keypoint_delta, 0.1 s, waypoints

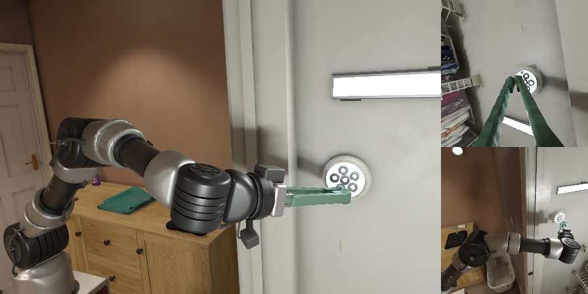R 191 202 514, 88 21 43, -44 0 90, 0. Camera 1609, -1 20 98, 100 7 0

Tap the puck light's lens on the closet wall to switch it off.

R512491512500502500500503500
